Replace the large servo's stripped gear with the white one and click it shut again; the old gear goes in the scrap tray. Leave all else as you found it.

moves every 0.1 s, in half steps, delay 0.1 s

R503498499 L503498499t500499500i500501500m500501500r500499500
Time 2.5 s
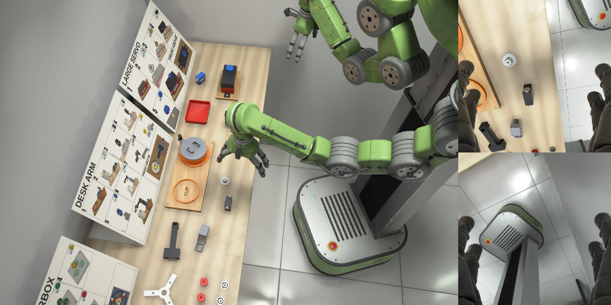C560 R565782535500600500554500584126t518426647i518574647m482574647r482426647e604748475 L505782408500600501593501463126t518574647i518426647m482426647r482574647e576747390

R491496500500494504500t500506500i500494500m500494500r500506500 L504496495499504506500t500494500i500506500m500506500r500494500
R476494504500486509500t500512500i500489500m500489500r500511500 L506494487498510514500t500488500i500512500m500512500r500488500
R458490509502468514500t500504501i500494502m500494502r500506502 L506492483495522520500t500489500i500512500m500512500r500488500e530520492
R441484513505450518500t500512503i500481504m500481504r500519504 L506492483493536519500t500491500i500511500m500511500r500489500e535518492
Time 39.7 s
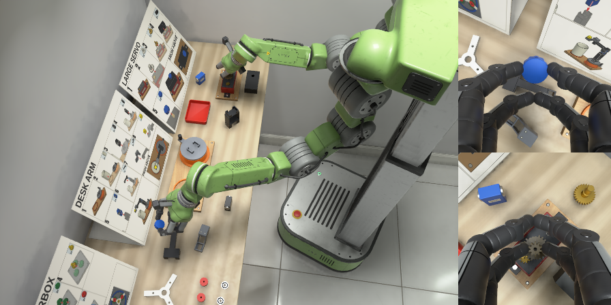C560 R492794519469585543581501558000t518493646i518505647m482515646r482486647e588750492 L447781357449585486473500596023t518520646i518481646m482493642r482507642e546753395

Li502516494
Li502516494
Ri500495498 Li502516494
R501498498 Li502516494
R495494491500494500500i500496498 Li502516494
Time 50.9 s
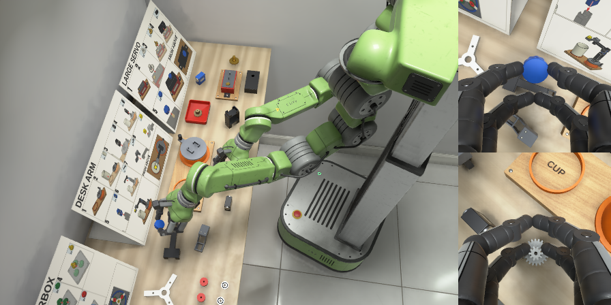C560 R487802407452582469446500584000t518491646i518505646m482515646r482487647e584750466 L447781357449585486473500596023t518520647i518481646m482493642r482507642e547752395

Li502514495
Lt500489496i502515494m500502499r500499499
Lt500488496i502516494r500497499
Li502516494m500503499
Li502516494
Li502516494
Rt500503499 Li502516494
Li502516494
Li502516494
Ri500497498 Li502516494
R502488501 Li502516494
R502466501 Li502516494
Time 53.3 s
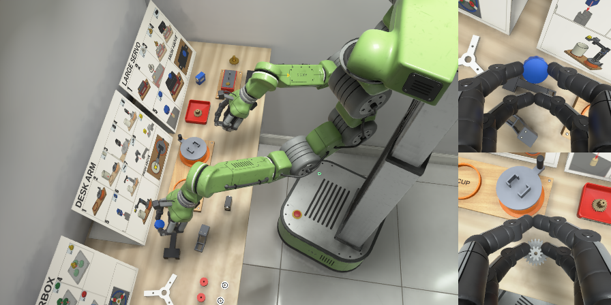C560 R488781449444583495493501600000t518492646i518505646m482515646r482487647e592751478 L447781357449585486473499596023t518520647i518481646m482493642r482507642e547752395

R506500611501540498500 Li502516494
R506498611502538501500t500502498 Li502516494
R506500611502538501500i500496498 Li502516494
R505500608501540498500t500502499 Li502516494
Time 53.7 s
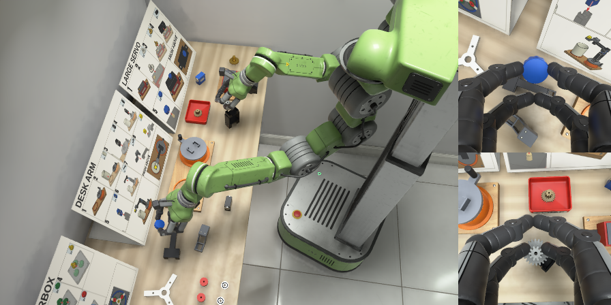C560 R489781473445583510520501598000t518492646i518505646m482515646r482487647e595753483 L447781357449585486473499596023t518520647i518481646m482493642r482507642e547752395

R505500608501540498500 Li502516494
R505500610501538498500 Li502516494
R505500608503538499500t500502499 Li502516494
R504498605503538499500 Li502516494
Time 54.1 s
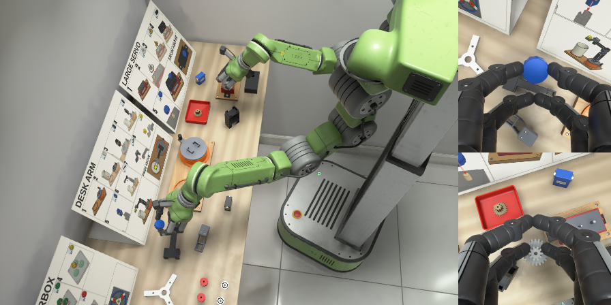C560 R490781500452584527550501587000t518492646i518505646m482515646r482487647e594752489 L447781357449585486473499596023t518520647i518481646m482493642r482507642e547752395

R504504597501534498500 Li502516494
R505516581500528500500 Li502516494
R506528560502522501500 Li502516494
R504540530 Li502516494
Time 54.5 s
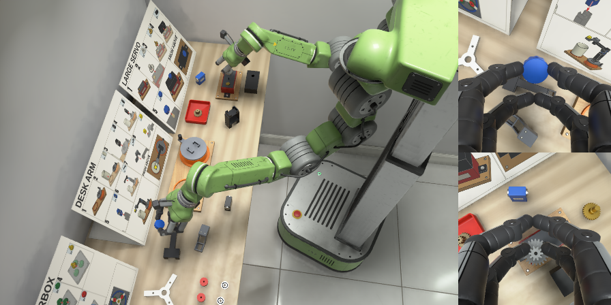C560 R491784516459584535566501575000t518492646i518505646m482515646r482487647e591752492 L447781357449585486473500596023t518520647i518481646m482493642r482507642e547752395

R502546510 Li502516494
R504540502 Li502516494
R504528500 Li502516494
Li502516494
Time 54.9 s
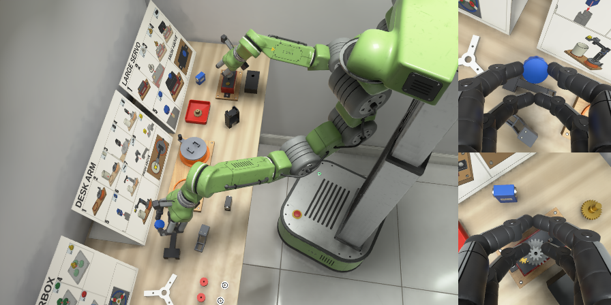C560 R491793519460584537568500573000t518492646i518505646m482515646r482487647e592754493 L447781357449585486473500596023t518520647i518481646m482493642r482507642e547752395

Li502516494
Li502516494
Li502516494
R502500501500502500500 Li502516494
R501504503498504499500 Li502515494
R501508503498504499500 Li502515494
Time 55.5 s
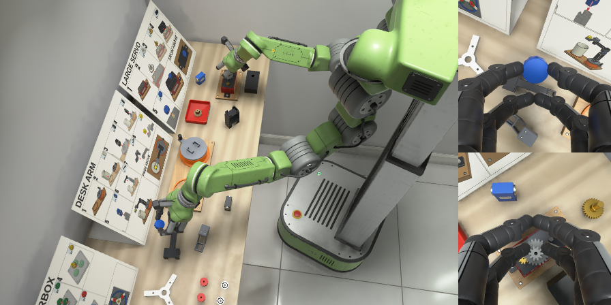C560 R491794519460584538569500573000t518492646i518505646m482515646r482487647e592755493 L447781357449585486473500596023t518520647i518481646m482493642r482507642e547752395

R501508503 Li502515494
R502506501500502500500 Li502515494
R502504501 Li502516494
R502504501 Li502515494
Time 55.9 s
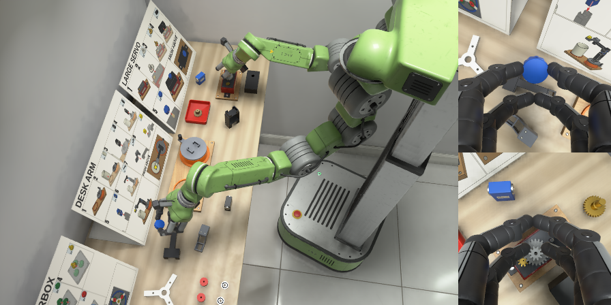C560 R491796519462584538570500571000t518492646i518505646m482515646r482487647e591755493 L447781357449585486473500596023t518520647i518481646m482493642r482507642e547752395

R504506502 Li502515494
R504506500 Li502515494
Li502515495
R502500501 Lt500487495i502515495
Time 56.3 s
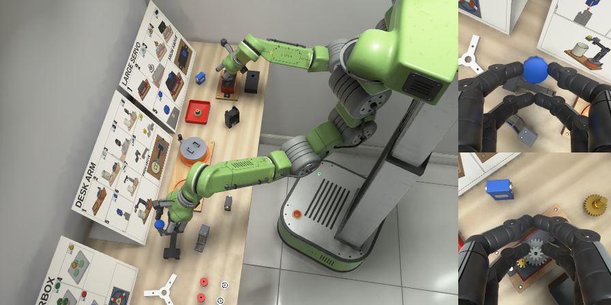C560 R491797519462584538570500571000t518492646i518505646m482515646r482487647e591755493 L447781357449585486473500596023t518520647i518481646m482493642r482507642e547752395

Li502515495
Li502516494
Li503516494
R503502499t500503499 Li503516494
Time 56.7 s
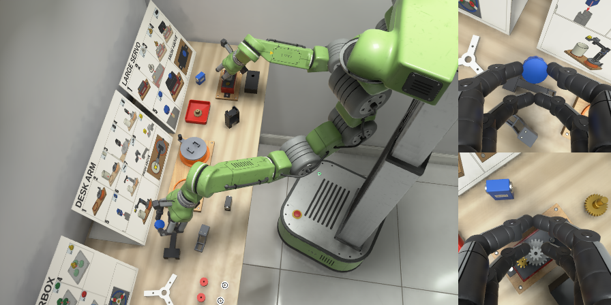C560 R491797519462584538570500571000t518492646i518505646m482515646r482487647e591755493 L447781357449585486473500596023t518520646i518480646m482493642r482507642e547752395

R503508499 Li503516494
R502510501 Li503516494
R502508501t500502499 Li503516494
R502506501 Li503516494
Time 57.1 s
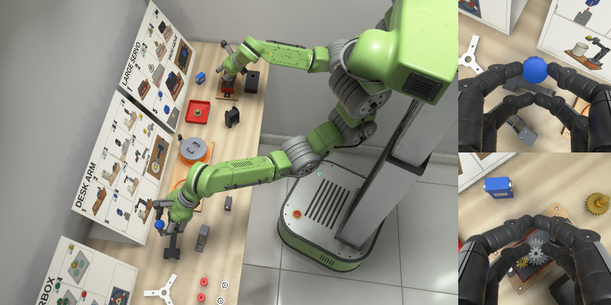C560 R491799519462584538570500571000t518492646i518505646m482515646r482487647e591756493 L447781357449585486473500596023t518520646i518480646m482493642r482507642e547752395

R504506500 Li503516494
R504504500 Li503516494
R502502501 Li503516494
Li503516494
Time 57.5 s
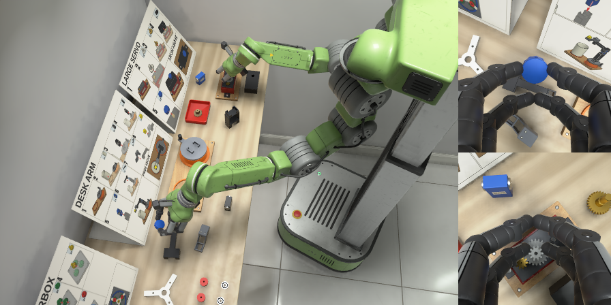C560 R491800519462584538570500571000t518492646i518505646m482515646r482487646e592756493 L447781357449585486473500596023t518520646i518480646m482493642r482507642e547752395

Li503516494
Li503516494
Rt500500499i500499499m500497499r500503499 Li503516494
Rt500494500i500507500m500501499r500497499 Li503516494
Rt500488501i500515501m500506500r500492500 Li503516494
Rt500487501i500516501m500507500r500491500 Li503516494
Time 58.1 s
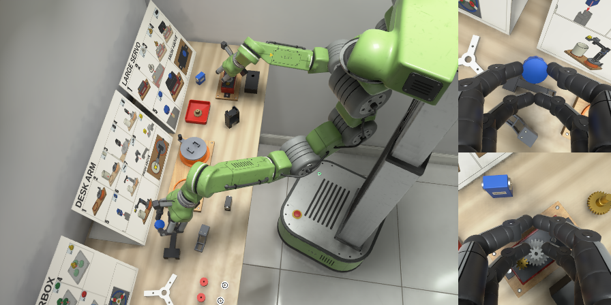C560 R491800519462584538570500571000t518491646i518506646m482515646r482487646e591756493 L447781357449585486473500596023t518520646i518480646m482493642r482507642e547752395

Li503516494
Li503516494
Rt500499500 Li503516494
Rm500502501 Li503516494
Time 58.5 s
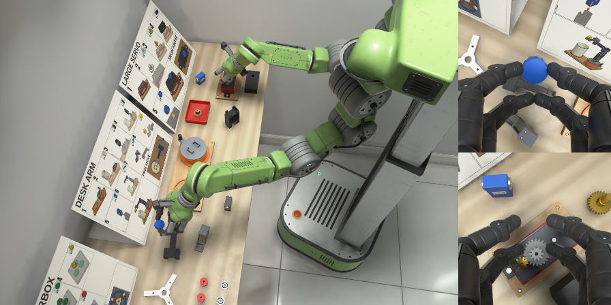C560 R491800519462584538570500571028t518478647i518522647m482521646r482479646e591756493 L447781357449585486473500596023t518520646i518480646m482493642r482507642e547752395

Li503516494
Rm500502501 Li503516494
Li503516494
Rm500503501 Li503516494
Ri500499500m500502501 Li503516494
R504486502t500502499i500497499m500498499r500502499 Li503516494
R504464502t500507498i500490497m500490497r500509497 Li503516494
R507454519500496500500t500512496i500483494m500483494r500516495 Li503516494
R517460545500492500500t500513496i500482493m500481493r500518494 Li503516494
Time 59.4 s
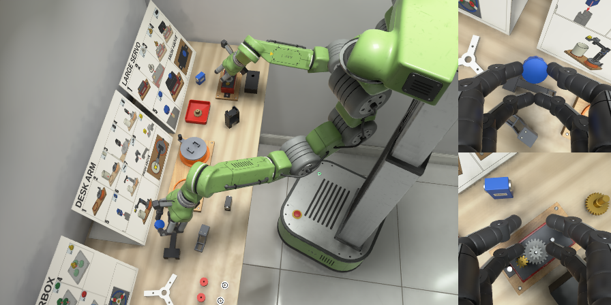C560 R491796519461584538570500571018t518482645i518516645m482516645r482483645e592755494 L447781357449585486473500596023t518520646i518480646m482493642r482507642e547752395

R525474571500488500500t500496502i500507503m500507503r500494503 Li503516494
R530488584500486500500 Li503516494
R529496586500486500500i500514505 Li503516494
R527498581500486500500t500496501 Li503516494
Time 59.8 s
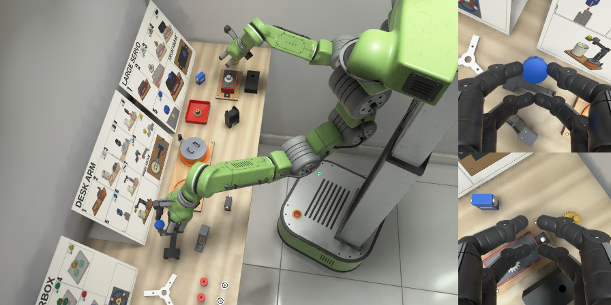C560 R495791532459584534564500577015t518483646i518514645m482514645r482485645e595755498 L447781357449585486473499596023t518520646i518480646m482493642r482507642e547752395

R524502568500488500500 Li503516494
R521502556500490500500 Li503516494
R516510538500494500500 Li503516494
R509522519 Li503516494
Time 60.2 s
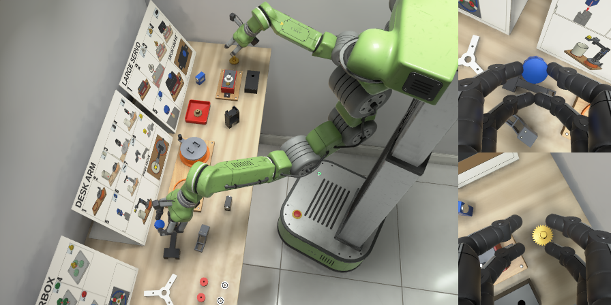C560 R499792547456584530557500582024t518479647i518520647m482520647r482480647e598756502 L447781357449585486473499596023t518520646i518480646m482493642r482507642e547752395

R504522506 Li503516494
Li503516494
Li503516494
Li503516494
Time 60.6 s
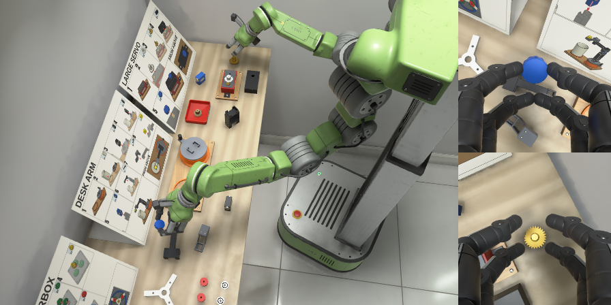C560 R500795549456585530556500583025t518479647i518520647m482520647r482480647e599757503 L447781357449585486473500596023t518520646i518480646m482493642r482507642e547752395

Li503516494
R498506504 Li503516494
R492518507 Li503516494
R487528509 Li503516494
R487534509 Li503516494
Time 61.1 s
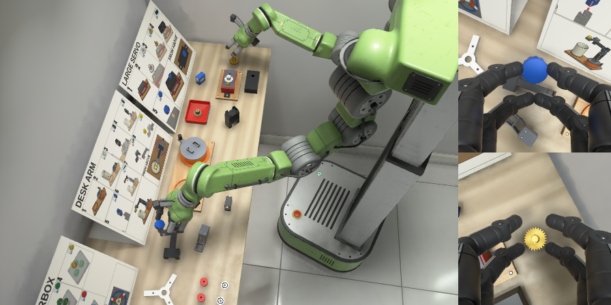C560 R499797550456585530556500583025t518479647i518520647m482520647r482480647e598757504 L447781357449585486473500596023t518520646i518480646m482493642r482507642e547752395

R493536506 Li503516494
R499534502502498501500 Li503516494
R502526501 Li503516494
R504518502 Li503516494
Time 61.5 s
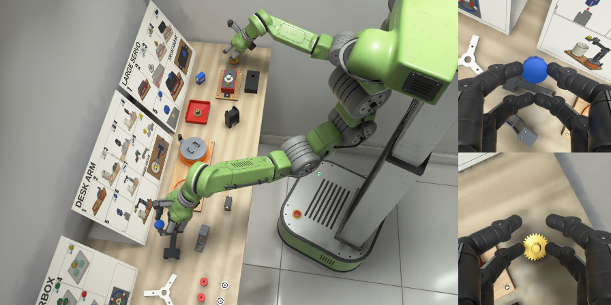C560 R497805551456584530556500583025t518479647i518520647m482520647r482480647e596758504 L447781357449585486473500596023t518520646i518480646m482493642r482507642e547752395

R504510502499500502500 Li503516494
R503504499 Li503516495
Li503516495
Rt500501500m500499500r500501500 Li503516494
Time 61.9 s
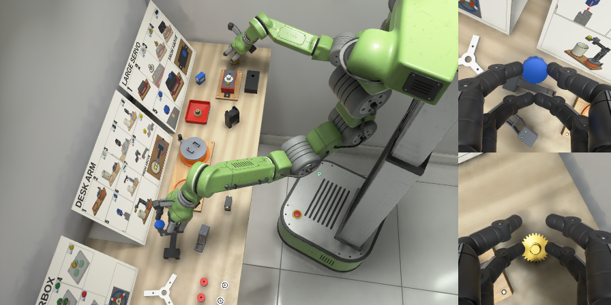C560 R497808551455584530555500583025t518479647i518520647m482520647r482480647e597759504 L447781357449585486473500596023t518520646i518480646m482493642r482507642e547752395

Rt500505500i500495500m500494500r500505500 Li503516494
Lt500488496i503517494
Rt500505500i500495500m500494500r500505500 Li503516494
Rt500505500i500495500m500494500r500505500 Li503516494
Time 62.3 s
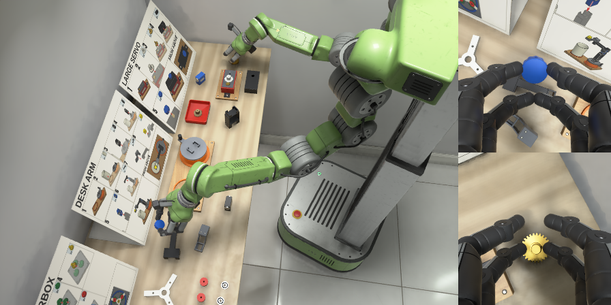C560 R497808551455584530555500583018t518483647i518517647m482516647r482483647e597759504 L447781357449585486473500596023t518519646i518480646m482493642r482507642e547752395

Rt500505500i500495500m500494500r500505500 Li503516494
Rt500505500i500495500m500494500r500505500 Li503517494
Rt500505500i500495500m500499499r500501500 Li503517494
Rt500505500i500495500r500500499 Li503516494
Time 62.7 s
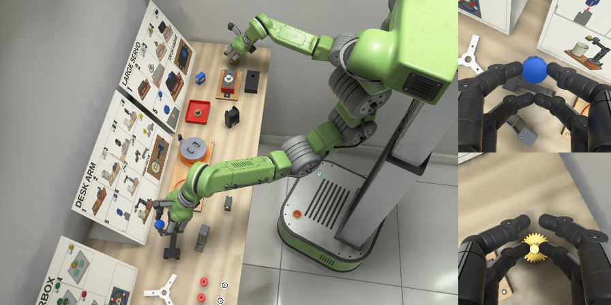C560 R497808551455584530555500583007t518489647i518512647m482512648r482487647e597759504 L447781357449585486473500596023t518519646i518480646m482493642r482507642e547752395

Rt500505500i500495500 Li503516494
Rt500501500i500499500m500497499r500503499 Li503516494
R504496502t500506496i500491495m500487495r500513495 Li503516494
R504490502t500514492i500479488m500476488r500524489 Li503516494
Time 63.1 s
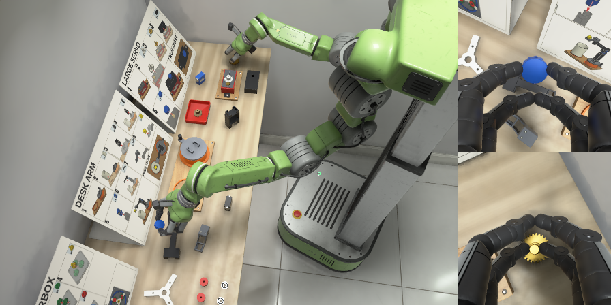C560 R497808551455584530555500583000t518494647i518508647m482512647r482486647e597759504 L447781357449585486473500596023t518519646i518480646m482493642r482507642e547752395

R502480501t500521487i500469480m500466480r500534480 Li503516494
R502470501t500514492i500479488m500475487r500525487 Li503516494
R502466501t500506497i500489495m500485494r500515494 Li503516494
R502462501t500499500i500500499m500495498r500505498 Li503516494
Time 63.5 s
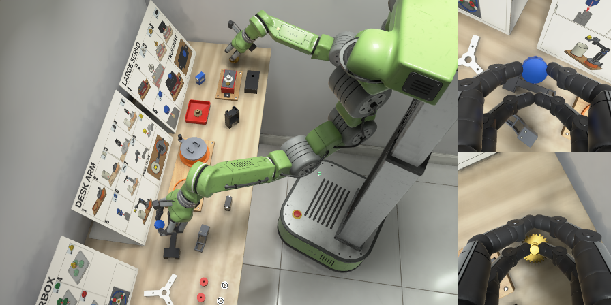C560 R497804551455584530555500583000t518495645i518505645m482510646r482489646e597758504 L447781357449585486473500596023t518519646i518480646m482493642r482507642e547752395

R503472499 Li503516494
R502486501t500499499i500500499r500506498 Li503516494
R502496501 Li503516494
Li503516494
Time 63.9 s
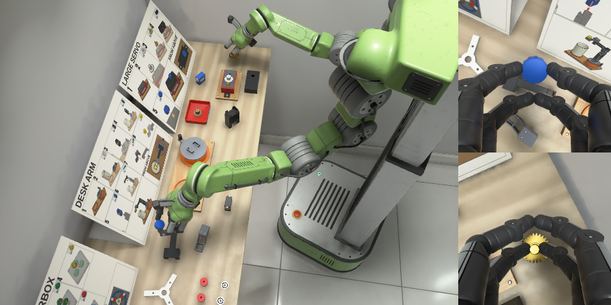C560 R497799551455584530555500583000t518493645i518507645m482512647r482488647e596757504 L447781357449585486473500596023t518519646i518480646m482493642r482507642e547752395

Rt500510495i500485493m500480491r500520491 Li503516494
Rt500519490i500474484m500469482r500531482 Li503516494
R504496500t500519489i500473483m500467480r500533480 Li503516494
R504480500t500512494i500483491m500476488r500524488 Li503516494
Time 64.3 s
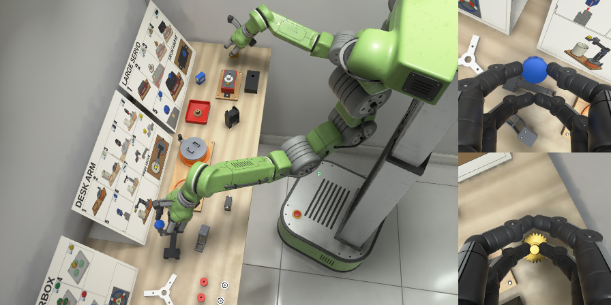C560 R497799551455584530555500583000t518494644i518505644m482511647r482489647e596757504 L447781357449585486473500596023t518519646i518480646m482493642r482507642e547752395

R503460499t500504498i500493497m500486494r500514494 Li503516494
R499448482500494500500t500498501i500502501m500495498r500505498 Li503516494
R496450461498488499500t500498500m500494498 Li503516494
R493468439498480499500t500498500r500506498 Li503516494
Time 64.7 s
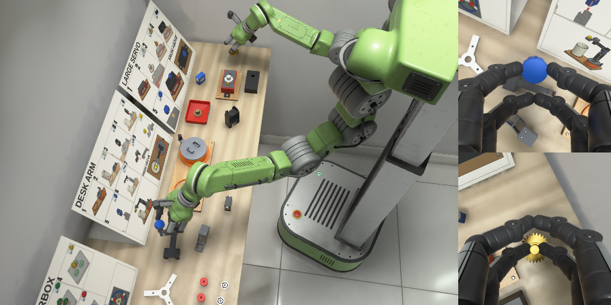C560 R497792550454584529554500584000t518493645i518506645m482511647r482488647e596755504 L447781357449585486473500596023t518519646i518480646m482493642r482507642e547752395

R488486424497474501500t500502498i500496498m500489496r500511496 Li503516494
R490498425497474501500t500512494i500483491m500477489r500523489 Li503516494
R491498432497478501500t500520489i500472482m500466479r500534480 Li503516494
R492500441497482501500t500518490i500476484m500467480r500533481 Li503516494
